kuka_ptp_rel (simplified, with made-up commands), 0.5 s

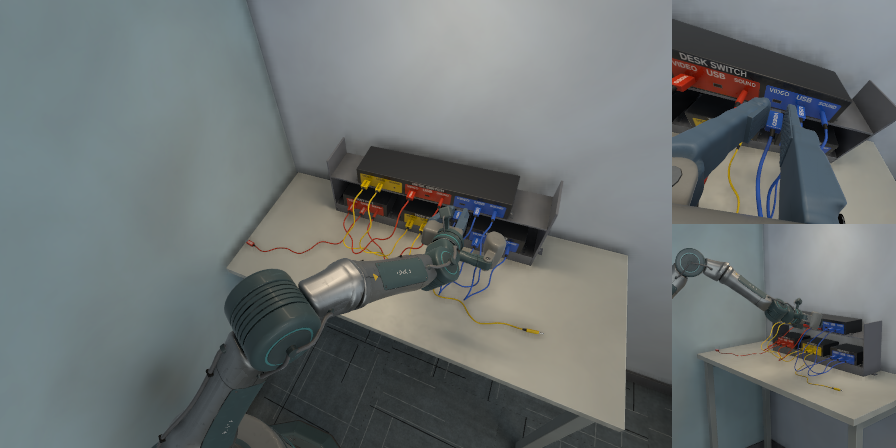R joints 33 37 91 -62 -30 -132, 765 -349 211, 94 -9 -34, -9 -100 0, 18. Torso joints 26. Base. Camera 125 -372 945, 54 34 -77, 38 -91 -13

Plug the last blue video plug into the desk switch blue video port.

PTP_REL {A1 -0.36, A2 1.15, A3 -0.93, A4 0.49, A5 -0.02, A6 -0.49}
GRIP(0.4)
